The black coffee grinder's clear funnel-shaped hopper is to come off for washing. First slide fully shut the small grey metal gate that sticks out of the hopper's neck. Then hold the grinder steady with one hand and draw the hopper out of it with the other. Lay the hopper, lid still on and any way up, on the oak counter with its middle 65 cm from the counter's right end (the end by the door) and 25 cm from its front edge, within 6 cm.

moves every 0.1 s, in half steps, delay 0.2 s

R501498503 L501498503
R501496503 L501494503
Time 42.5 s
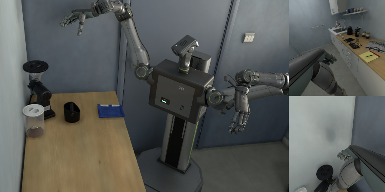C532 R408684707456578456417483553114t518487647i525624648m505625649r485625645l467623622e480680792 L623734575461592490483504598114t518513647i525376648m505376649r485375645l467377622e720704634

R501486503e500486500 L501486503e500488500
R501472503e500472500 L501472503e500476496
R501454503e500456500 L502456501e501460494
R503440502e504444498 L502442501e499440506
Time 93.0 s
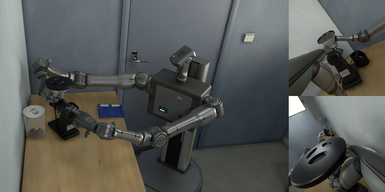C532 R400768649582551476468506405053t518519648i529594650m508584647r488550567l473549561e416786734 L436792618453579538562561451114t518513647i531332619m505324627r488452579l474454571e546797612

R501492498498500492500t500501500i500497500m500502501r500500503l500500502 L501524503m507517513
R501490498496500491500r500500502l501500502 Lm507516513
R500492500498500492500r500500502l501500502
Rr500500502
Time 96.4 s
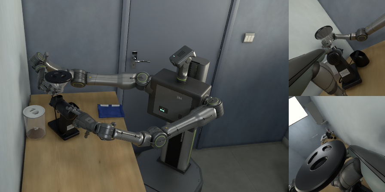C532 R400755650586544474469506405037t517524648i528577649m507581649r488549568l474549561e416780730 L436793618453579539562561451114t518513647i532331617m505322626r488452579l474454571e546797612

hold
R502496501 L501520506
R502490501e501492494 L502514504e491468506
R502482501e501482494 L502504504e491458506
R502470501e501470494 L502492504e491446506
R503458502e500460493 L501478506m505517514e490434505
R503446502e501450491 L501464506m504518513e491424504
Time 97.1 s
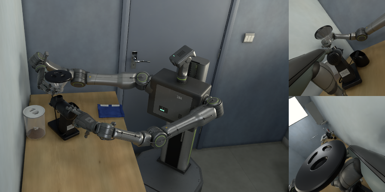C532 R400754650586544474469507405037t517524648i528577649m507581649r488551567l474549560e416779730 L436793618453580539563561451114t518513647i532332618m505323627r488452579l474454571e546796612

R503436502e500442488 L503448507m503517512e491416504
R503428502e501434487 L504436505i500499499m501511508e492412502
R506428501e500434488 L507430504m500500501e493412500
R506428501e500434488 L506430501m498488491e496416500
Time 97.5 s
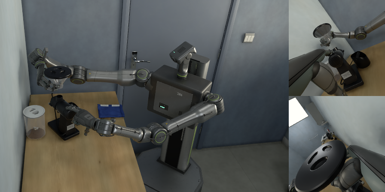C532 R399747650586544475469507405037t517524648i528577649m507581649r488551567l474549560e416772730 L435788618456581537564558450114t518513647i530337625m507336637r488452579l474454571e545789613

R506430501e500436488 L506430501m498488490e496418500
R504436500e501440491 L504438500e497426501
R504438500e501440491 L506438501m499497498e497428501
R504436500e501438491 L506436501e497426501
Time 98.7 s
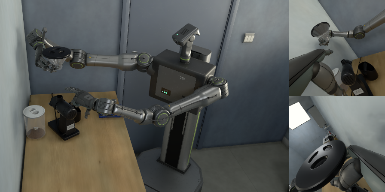C532 R399716650586544474469506405037t518525648i528577649m506581649r488551567l474549560e416742730 L435758618457583536565556448114t518513647i531337625m505327631r488452579l474454571e545758613

R505434503e502438489 L505436503e497426501
R504438500e501440491 L505438503e497428501
R504436500e502440489 L505438503e497426501
R504436500e500438488 L506436501e497426501
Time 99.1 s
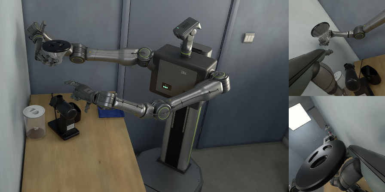C532 R400708650586544475469507405037t519525648i528577649m506581649r488551567l474549560e416732730 L435749618457583536565556448114t518513647i531337625m505327631r488452579l474454571e545748613

R506436501e502438489 L506436501e497424501
R505436503e501438491 L506436501e497424501
R505436503e501438491 L505438503e497426501
R505440503e501442491 L505442503e497430501
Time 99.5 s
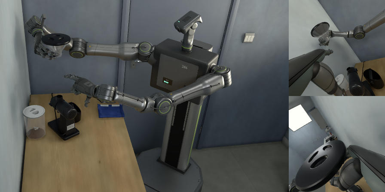C532 R399697649586544475469507405037t519525648i528577649m506581649r488551567l474549560e416723730 L435738618457583536565556448114t518513647i531337625m505327631r488452579l474454571e545739613

R504448500t502530492e500448493 L505450503e496436502
R504460500e500460493 L505460503e497446501
R504472500 L506472501
hold
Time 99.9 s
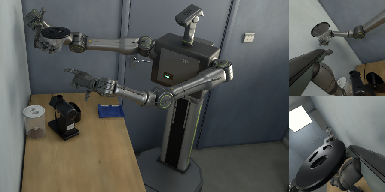C532 R399689650586544475469507405037t519525648i528577649m506581649r488551567l474549560e416714730 L435730618457583536565556448114t518513647i531337625m505327631r488452579l474454571e545729613

hold
hold
hold
L507496504
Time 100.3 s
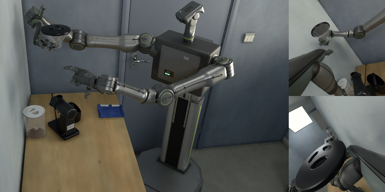C532 R399685649586544474469507405037t518525648i528577649m506581649r488551567l474549560e416710730 L435727618457583536565556448114t518513647i531337625m505327631r488452579l474454571e545726613

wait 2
R508500498504500509500 L518500483499500502500i499520516m502541518
R511510490506502518500 L533504462498498503500i498534522m503544519
R522538471512502526500 L555512430497494505500
R534570448515500533500 L570518409496490507500i499518508m501514502
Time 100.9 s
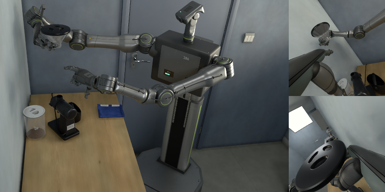C532 R399685650586544474469507405037t518525648i528577649m506581649r488551567l474549560e416710730 L435726618457583536565556448114t518513647i531338625m505329632r488452579l474454571e545727613

R541596434517498534500 L582522398495486509500
R544610428518498532500 L586526393494486510500
R546614429514498530500 L592528397491484511500i500497499
R548616433513498529500 L594530400491482511500
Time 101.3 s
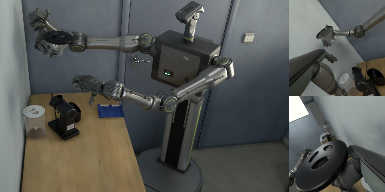C532 R403695643578559478467509406037t518525648i528577649m506581649r488551567l474549560e416714727 L444729605453582532565557450114t518513647i528379649m508374649r488452579l474454571e552735606

R550618437511498528500 L596530404489482510500
R552618438511498528500 L600530406489480510500
R551620440509498527500 L601530407490480508500
R551622440509498527500 L603530408490480508500
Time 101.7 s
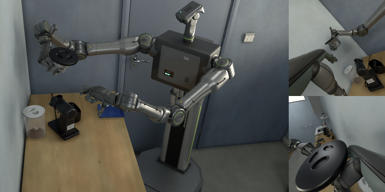C532 R409714632568571484467511406037t518525648i528577649m506581649r488551567l474549560e418726721 L457734588445581523566558453114t518513647i528378649m508375649r488452579l474454571e563747600

R550622441508498526500 L605530412490480508500
R552622443508500526500 L606530415488478509500
R553622444508500526500 L610530417488478509500
R555622445508500526500 L610530420488476509500
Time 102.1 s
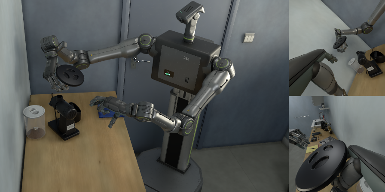C532 R416735623558581489467511406037t518525648i528577649m506581649r488551567l474549560e422739715 L473739573439579512569559458114t518513647i528378649m508375649r488452579l474454571e577758594

R556622447508500526500 L612530421489476507500
R557622448508502526500 L613530424489476507500
R561622451508502526500 L605526428487478506500
R564622453506502525500 L595524436488480504500
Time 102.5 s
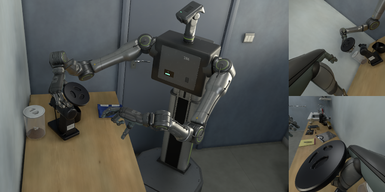C532 R423755614546588493465511407037t518525648i528577649m506581649r488551567l474549560e430754708 L489743559435576499571560463114t518513647i528378649m508375649r488452579l474454571e592767590

R568622455506502525500 L580520450491482504500
R570622458506502525500 L562514463493486503500
R571624461505502526500 L540508477
R569626465505502526500
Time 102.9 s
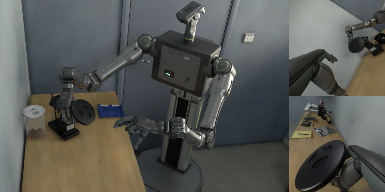C532 R432775606534594496463510408037t518525648i528577649m506581649r488551567l474549560e443770700 L504748548434574487573560467114t518513647i528378649m508375649r488452579l474454571e607773588

R564628469505504526500 L509500496497498501500
R557628476507506528500
R543616484506506525500
R531598491504504521500 L502498504500500500500
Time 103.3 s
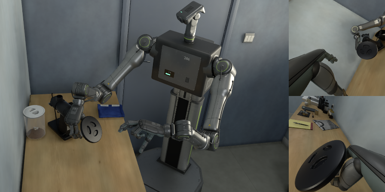C532 R441795600521598499461507408037t518525648i528577649m506581649r488551567l474549560e461785694 L509749544433573483574560469114t518513647i528378649m508375649r488452579l474454571e612774588

R517574496
R507552500
R502532501501500503500
R501520503
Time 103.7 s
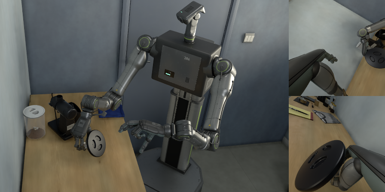C532 R446812598509600501457505410037t518525648i528577649m506581649r488551567l474549560e476795693 L509749544433573483574560469114t518513647i528378649m508375649r488452579l474454571e612775588

hold
hold
hold
hold
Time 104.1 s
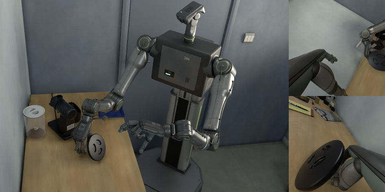C532 R446817598508600501457505410037t518525648i528577649m506581649r488551567l474549560e479797694 L509749544434573483574560469114t518513647i528378649m508375649r488452579l474454571e612775588

hold
hold
L499498502
hold
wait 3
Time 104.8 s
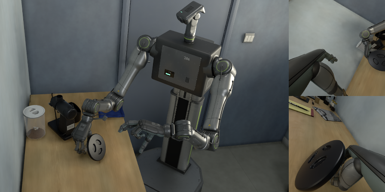C532 R447817598508600501457505410037t518525648i528577649m506581649r488551567l474549560e479797694 L509749544433573483574560469114t518513647i528378649m508375649r488452579l474454571e612775588

R502500501t501516497i499493498m500492498
R501498503t501500500i500499500m500499500
Rt500499500i500501500m500501500
hold
Rt500501500i500501500m500501500
Rt500500499i500501500m500501500
Rt500496500i500505500m500505500r500500501
Rt500493500i500512500m500510500r500497503l500499502
Rt500491501i500514500m501512500r500498507l501498506
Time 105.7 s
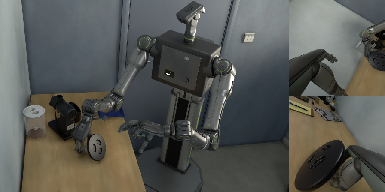C532 R446817598508600501457505410042t518522648i528580649m506583649r488551567l474549560e479797694 L509749544433573483574560469114t518513647i528378649m508375649r488452579l474454571e612775588

Rt500492500i500514500m501511500r500499505l500498505
Rt500491500i500511500m501510500r500500503l501497504
Rt500491500i500511500m500509500r500500502l501498503
Rt500490500i500511500m500510500r500500502l501499503
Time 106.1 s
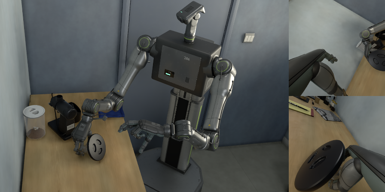C532 R446817598508600501457505410065t518513648i528595649m507596649r488549573l474547565e479797694 L509749544433573483574560469114t518513647i528378649m508375649r488452579l474454571e612775588

Rt500489500i500511500m500510500r500500502
Rt500489500i500510500m500511500r500500502l500500502
Rt500489500i500510500m500511500r500500502l500501502
Rt500491499i500509500m500511500r500500502
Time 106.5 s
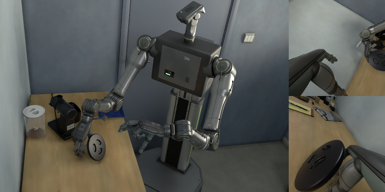C532 R446817598508600501457505410091t518500648i528610650m507609649r488548575l475545569e479797694 L509749544433573483574560469114t518513647i528378649m508375649r488452579l474454571e612775588

R502498501i500508499m500508500r500500502
hold
Rr500499501
hold
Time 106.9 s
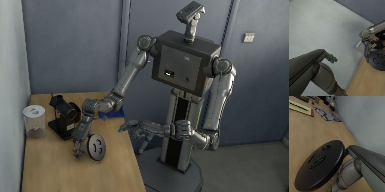C532 R446817598508600501457505410114t518488647i528623649m508623649r488548578l475546571e479797694 L509749544433573483574560469114t518513647i528378649m508375649r488452579l474454571e612775588

hold
R502496501
hold
R501494503
hold
R499494502
R499492502
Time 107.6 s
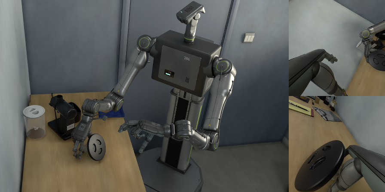C532 R447817598508600501457505410114t518488647i528623649m508624649r488547579l475546571e479797694 L509749544433573483574560469114t518513647i528378649m508375649r488452579l474454571e612775588

R496486502
R495476504
R491460504
R487444506
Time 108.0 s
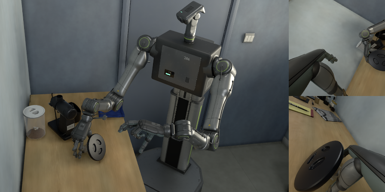C532 R446816598508600501457505410114t518488647i528623649m508624649r488547579l475546571e478796694 L509749544433573483574560469114t518513647i528378649m508375649r488452579l474454571e612775588

R481424507
R477406507
R469396516501500506500
R460392532506502518500
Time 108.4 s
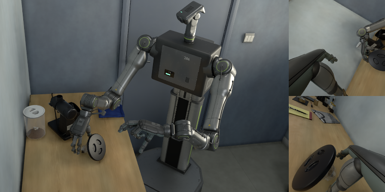C532 R444807599508600501457504410114t518488647i528623649m508624649r488547579l475546571e474794693 L509749544433573483574560469114t518513647i528378649m508375649r488452579l474454571e612775588

R455400543508504529500
R460418546510508537500
R469440542513514541500
R480460537514518542500
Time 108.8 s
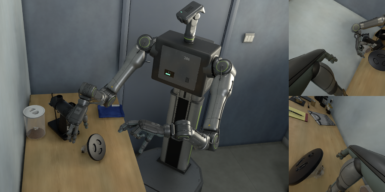C532 R437791603499600503456502410114t518487647i528623649m508624649r488547579l475546571e466787691 L509749544433573483574560469114t518513647i528378649m508375649r488452579l474454571e612775588

R486464538514522542500 L502498501
R489460545517522541500
R491450553520524540500
R489444559521524539500
